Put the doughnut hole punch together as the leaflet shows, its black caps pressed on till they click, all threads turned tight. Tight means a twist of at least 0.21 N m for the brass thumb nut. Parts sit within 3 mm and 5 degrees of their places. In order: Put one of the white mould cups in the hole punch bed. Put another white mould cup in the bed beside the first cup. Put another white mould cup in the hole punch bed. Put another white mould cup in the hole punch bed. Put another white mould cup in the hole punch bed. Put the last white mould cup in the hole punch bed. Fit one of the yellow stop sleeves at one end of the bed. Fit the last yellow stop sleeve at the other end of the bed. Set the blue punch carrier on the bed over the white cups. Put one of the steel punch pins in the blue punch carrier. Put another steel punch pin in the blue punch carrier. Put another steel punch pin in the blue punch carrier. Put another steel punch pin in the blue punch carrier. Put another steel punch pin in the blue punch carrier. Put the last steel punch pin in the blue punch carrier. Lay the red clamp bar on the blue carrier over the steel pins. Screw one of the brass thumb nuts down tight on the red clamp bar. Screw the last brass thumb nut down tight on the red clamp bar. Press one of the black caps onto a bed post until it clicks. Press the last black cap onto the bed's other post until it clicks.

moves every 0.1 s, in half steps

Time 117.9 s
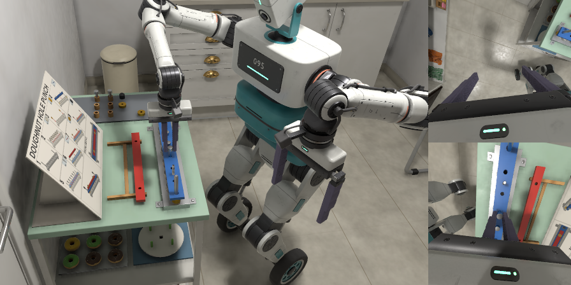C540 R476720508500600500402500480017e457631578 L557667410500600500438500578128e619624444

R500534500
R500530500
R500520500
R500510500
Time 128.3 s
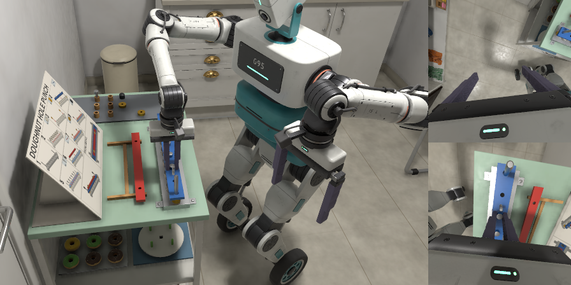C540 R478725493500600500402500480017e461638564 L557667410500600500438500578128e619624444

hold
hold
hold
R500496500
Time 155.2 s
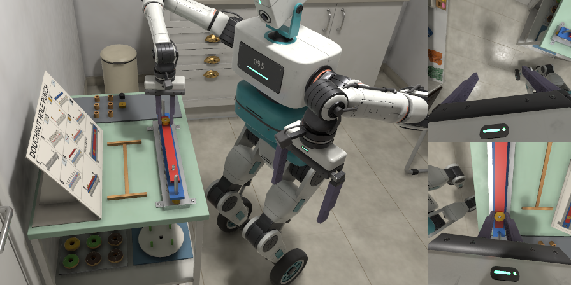C540 R468718543500600500400500503029e453630614 L557667410500600500438500578128e619624444

R499502498500608500500
R499504498500608500500
R499504498498608501500e506482495
R499504498498610501500
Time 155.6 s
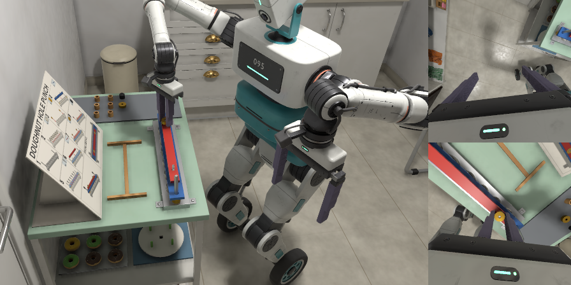C540 R468718543500600500435500576029e454626613 L557667410500600500438500578128e619624444

R499504498500610500500e499502498
R497504499500608500500
R497504499500608500500
R499504498500608500500e496508500
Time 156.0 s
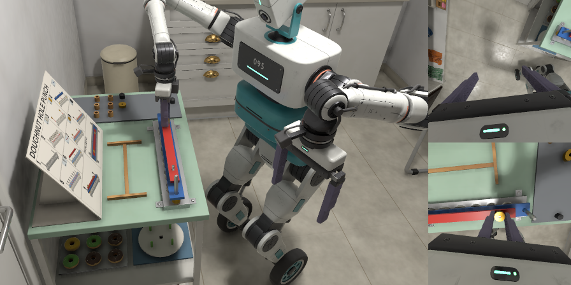C540 R468718543500600500513500599029e455625612 L557667410500600500438500578128e619624444

R499504498500608500500
R499504498500610500500
R499504498500602500510
R498504501498562501509
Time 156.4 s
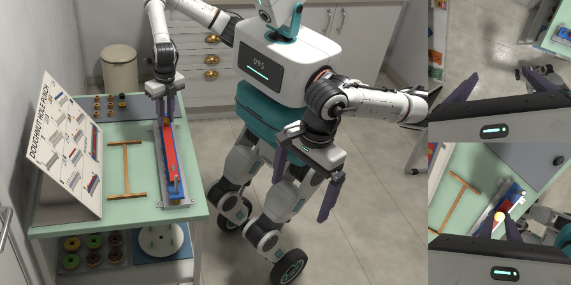C540 R468718543500600500581500558029e455625612 L557667410500600500438500578128e619624444

hold
R499502498500502500500
R499500498500492500500
R500500500500454500500
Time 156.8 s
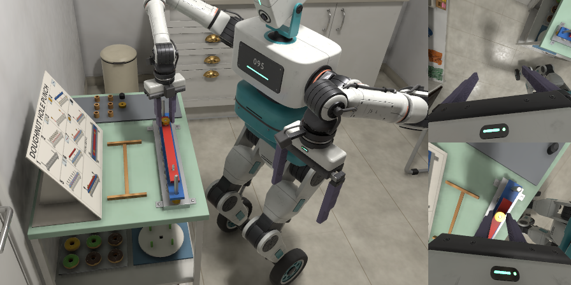C540 R468719543500600500585500553038e455625612 L557667410500600500438500578128e619624444

R501500502500412500500e495510504
R500500500500394500500
R500500500500392500500
R500500500500392500500
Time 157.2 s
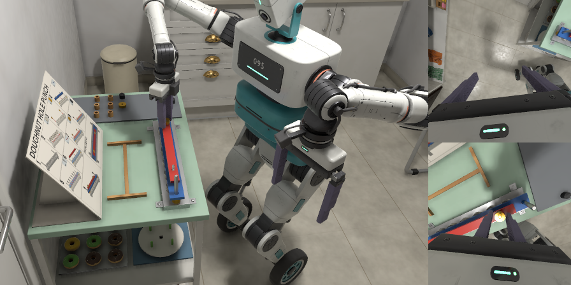C540 R468719543500600500527500596038e453628613 L557667410500600500438500578128e619624444

R500500500500392500500e496512502
R500500500500392500500
R499498498500392500500
R500500500500392500500
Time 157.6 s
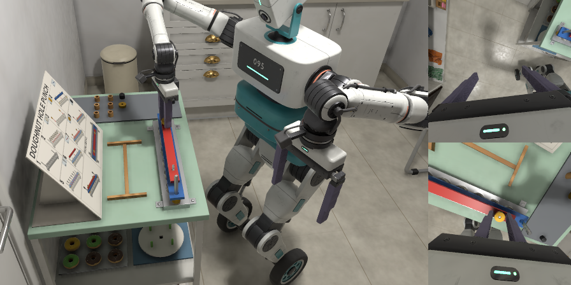C540 R468719543500600500446500584038e452631614 L557667410500600500438500578128e619624444

R500500500500392500500e496508502
R500500500500392500500
R500500500500392500500
R500500500500392500500e497510503
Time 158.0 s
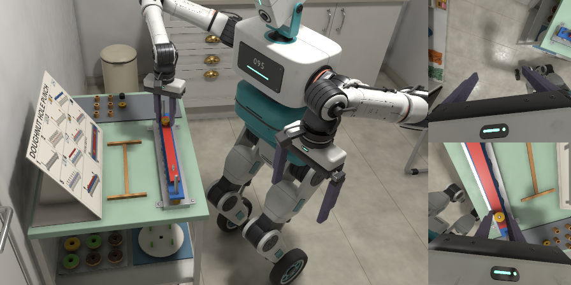C540 R468719543500600500401500517038e451634614 L557667410500600500438500578128e619624444

R500500500500392500500
R502500499500392500500
R500500500500392500500e496510502
R500500500500392500500
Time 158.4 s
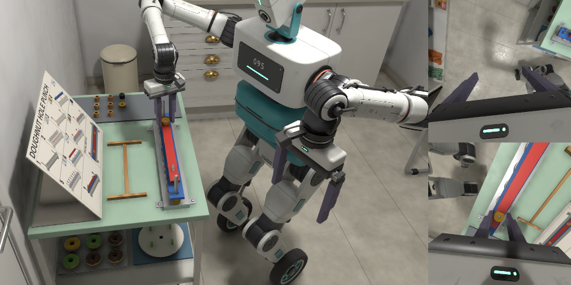C540 R468719543500600500421500438038e450636615 L557667410500600500438500578128e619624444

R500500500500392500500
R500500500500392500500e499506503
R500500500500392500500
R500500500500392500500
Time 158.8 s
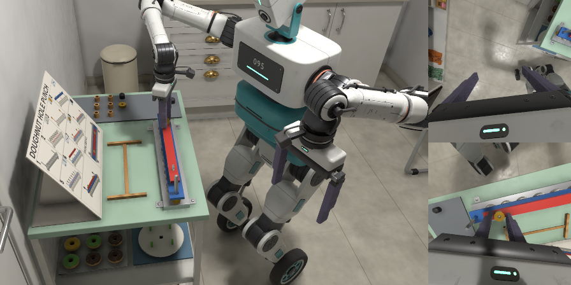C540 R468718543500600500493500400038e450638615 L557667410500600500438500578128e619624444

R500500500500392500500e498508501
R500500500500392500500
R501500502500392500500
R501500502501392502500e498506501
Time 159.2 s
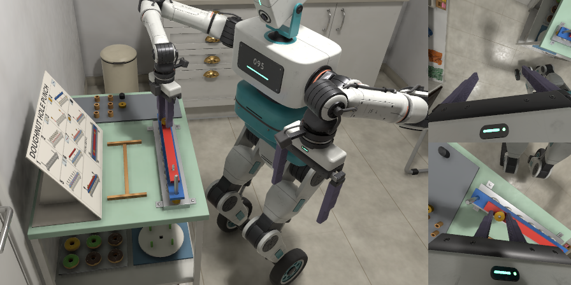C540 R468718543500600500569500428038e449641616 L557667410500600500438500578128e619624444

R500500500501390502500
R499500498500390500500
R498500501500400500500e500504500
R498500501500440500500
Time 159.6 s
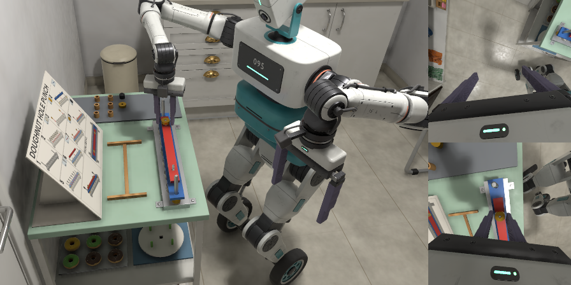C540 R468718543500600500600500501038e449642616 L557667410500600500438500578128e619624444

R502500499500480500500
hold
R500500500500500500480
hold
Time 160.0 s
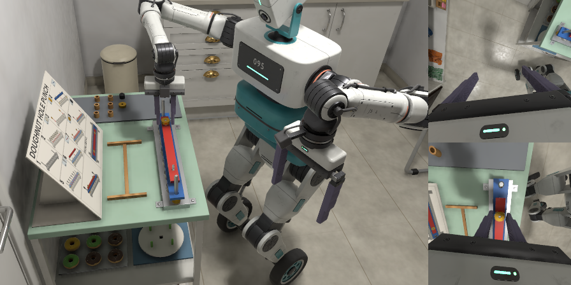C540 R468718543500600500599500510038e449642615 L557667410500600500438500578128e619624444

hold
hold
hold
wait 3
R500500500500546500500
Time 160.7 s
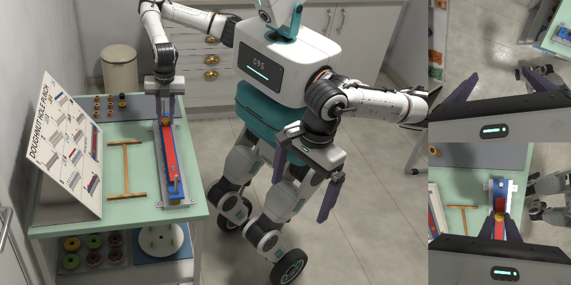C540 R468718543500600500600500510028e449642616 L557667410500600500438500578128e619624444

R500500500500592500500
R500500500500606500500e503488497
R500500500500608500500
R500500500500608500500
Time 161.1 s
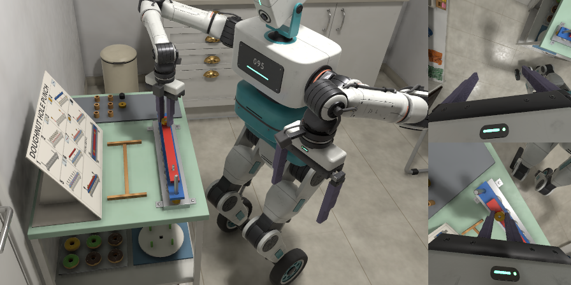C540 R468718543500600500579500438028e449641615 L557667410500600500438500578128e619624444

R500500500500608500500e502490499
R500500500500608500500
R500500500500608500500
R502500499499608498500e504490498
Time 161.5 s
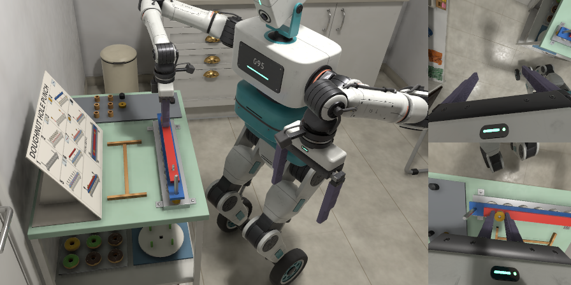C540 R468718543500600500507500400028e450639615 L557667410500600500438500578128e619624444

R502500499499608498500
R502500499500610500500
R500500500500610500500e503488497
R499500498500608500500
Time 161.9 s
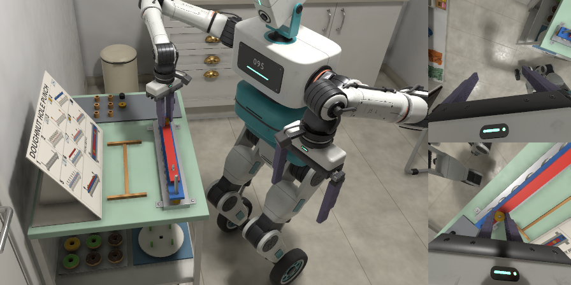C540 R468719543500600500431500428028e450637615 L556667410500600500438500578128e619624444

R499500498500608500500
R501500497498608501500e504486500
R499500498498608501500
R499500498500608500500
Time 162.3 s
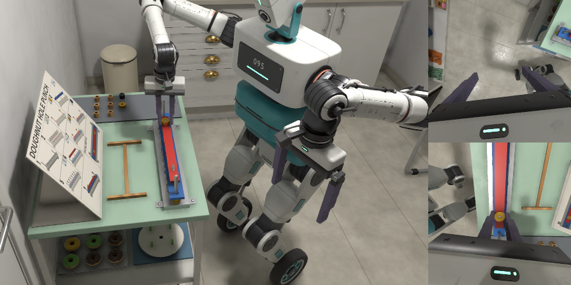C540 R468719543500600500400500503028e451634614 L557667410500600500438500578128e619624444

R499500498500608500500
R499500498498608501500e505484497
R499500498498608501500
R499500498500608500500
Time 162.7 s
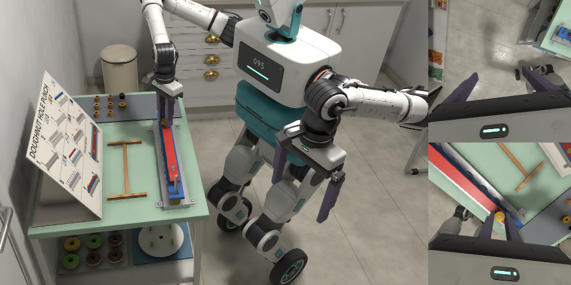C540 R468719543500600500435500576028e452632614 L557667410500600500438500578128e619624444

R499500498500608500500e506484495
R499500498500608500500
R499500498500608500500
R499500498500608500500
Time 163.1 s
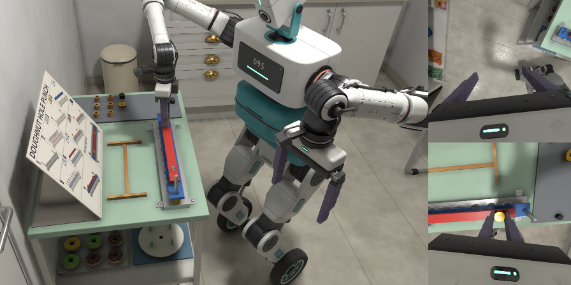C540 R468719543501600500512500599028e453629613 L557667410500600500438500578128e619624444

R500500500501608502500e508480494
R500500500501608502500
R500500500500600500510
R500500500500562500500
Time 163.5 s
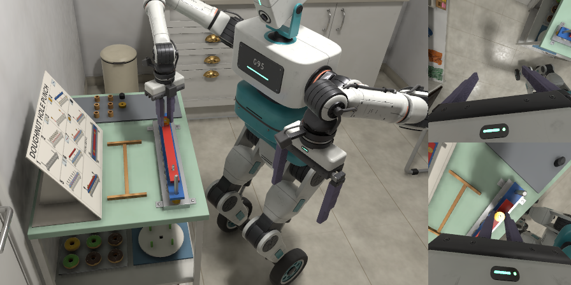C540 R468719543500600500580500560028e455625612 L557667410500600500438500578128e619624444

R500500500500522500500
hold
R500500500500492500500
R500500500500452500500e498502501
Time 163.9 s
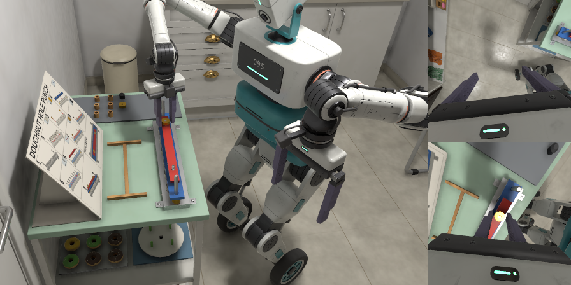C540 R468719543500600500585500553038e455625612 L557667410500600500438500578128e619624444

R500500500500412500500
R500500500500396500500
R500502500500392500500
R498502501500390500500e495512504
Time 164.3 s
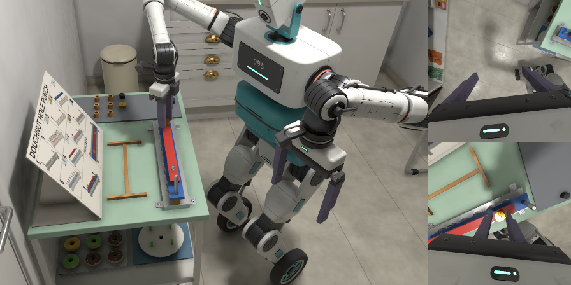C540 R468719543500600500526500597038e453629613 L557667410500600500438500578128e619624444

R500500500500392500500
R500500500500392500500
R500500500500392500500
R500500500500392500500e495510504
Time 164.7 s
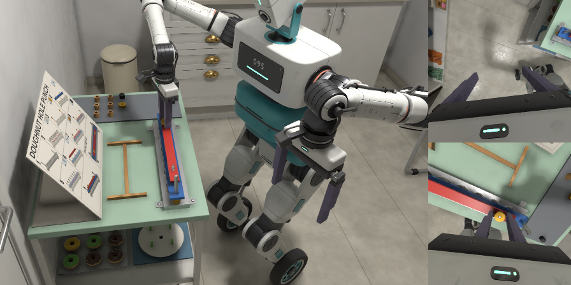C540 R468719543500600500446500584038e452632614 L557667410500600500438500578128e619624444

R500500500500392500500
R500500500500392500500
R500500500500392500500e497510503
R500500500500392500500
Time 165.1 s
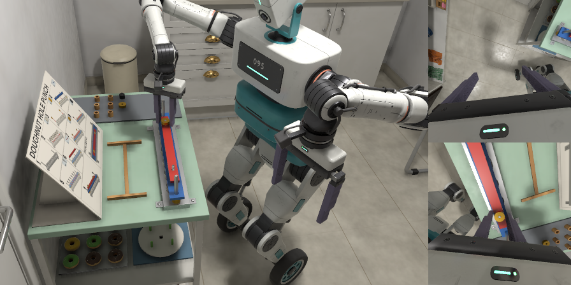C540 R468719543500600500401500516038e451634614 L557667410500600500438500578128e619624444

R502500499500392500500
R500500500500392500500e497508503
R500500500500392500500
R500500500500392500500
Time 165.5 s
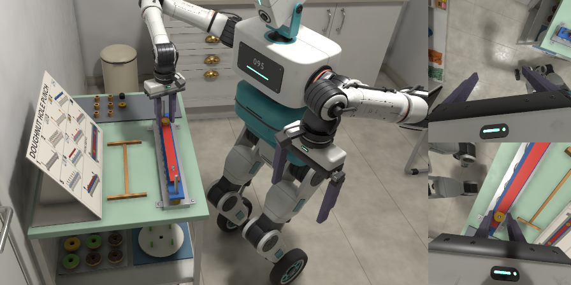C540 R468719543500600500422500438038e450637615 L557667410500600500438500578128e619624444

R500500500500392500500e498508501
R500500500500392500500
R500500500500392500500
R500500500500392500500e498508501
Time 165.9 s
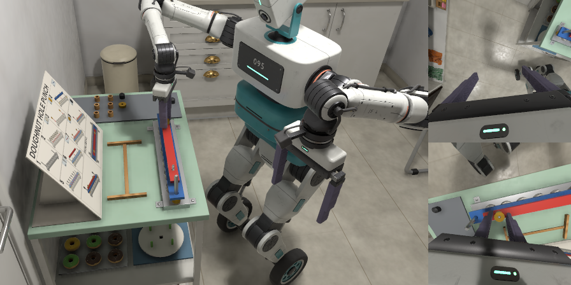C540 R468719543500600500494500400038e450639615 L557667410500600500438500578128e619624444

R500500500500392500500
R500500500501392502500
R500500500501392502500e498506496
R500500500502392499500
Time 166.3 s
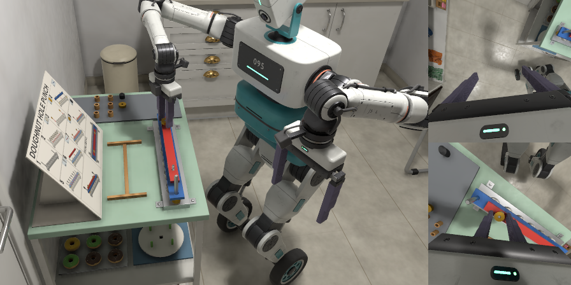C540 R468719543500600500570500428038e449641615 L557667410500600500438500578128e619624444

R500500500502392499500
R500502500500392500500e499506498
R498500501498398501500
R500500500500438500500
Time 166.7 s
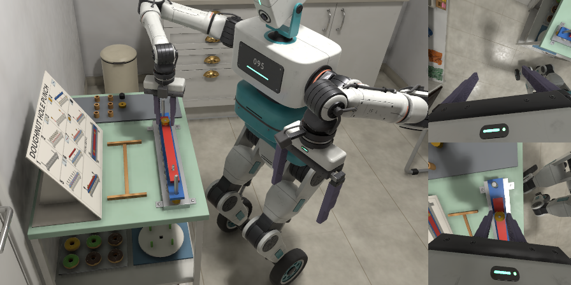C540 R468719543500600500600500502038e449643615 L557667410500600500438500578128e619624444

R501500502500480500500
R500500500
R500500500500500500480
hold
hold
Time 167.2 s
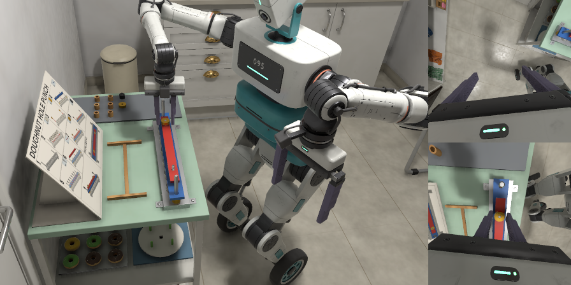C540 R468719543500600500599500511038e449643615 L557667410500600500438500578128e619624444

hold
hold
hold
hold
hold
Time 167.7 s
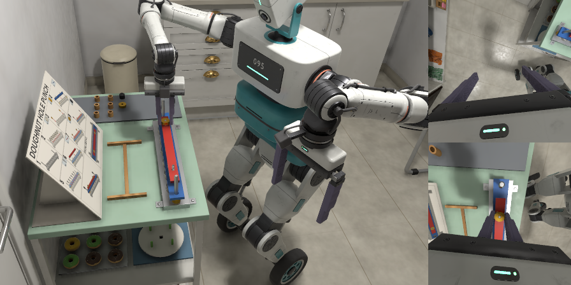C540 R468719543500600500599500511028e449643615 L557667410500600500438500578128e619624444

R500500500500546500500
R500500500500592500500e503486501
R500500500500606500500
R500500500500608500500
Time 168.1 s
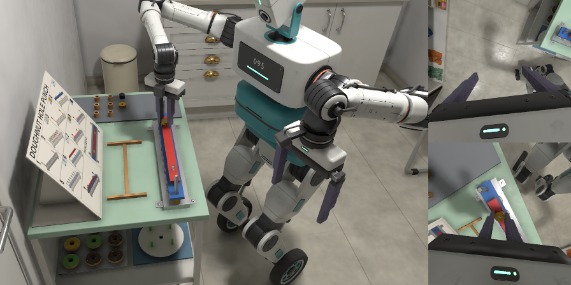C540 R468719543500600500585500448027e449641615 L557667410500600500438500578128e619624444

R500500500500610500500
R500500500500608500500e503490497
R500500500500608500500
R500500500500608500500
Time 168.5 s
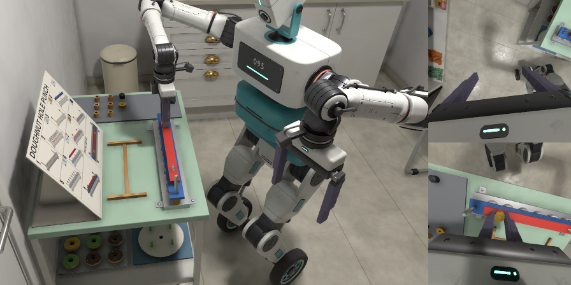C540 R468719543500600500518500402027e450640615 L557667410500600500438500578128e619624444

R502500499500608500500e503488497
R502500499500610500500
R502500499500610500500
R499500498500608500500e502490499
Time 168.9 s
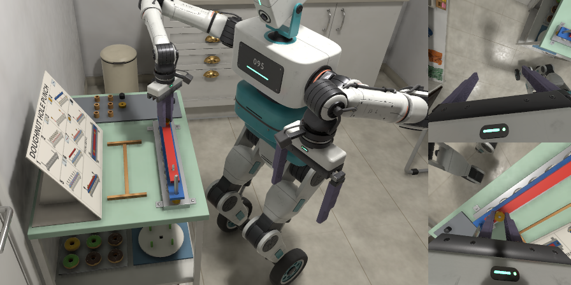C540 R468719543500600500439500421027e450638615 L557667410500600500438500578128e619624444

R499500498500608500500
R499500498500608500500
R499500498500608500500e504486498
R499500498500608500500
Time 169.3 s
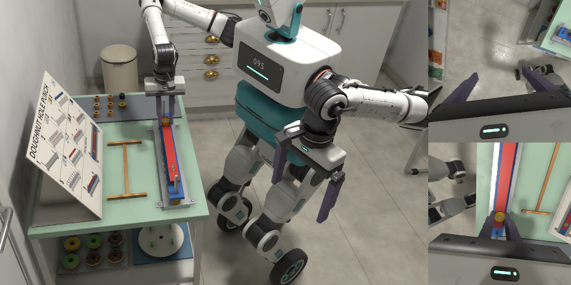C540 R468719543500600500400500492027e451635614 L557667410500600500438500578128e619624444

R499500498500608500500
R499500498498608501500e504486500
R499500498498608501500
R499500498500608500500
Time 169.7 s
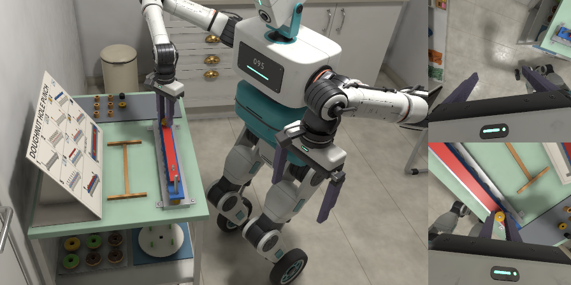C540 R468719543500600500427500568027e452633614 L557667410500600500438500578128e619624444

R499500498500610500500e505486496
R499500498500610500500
R499500498498608501500
R499500498498608501500e507482497
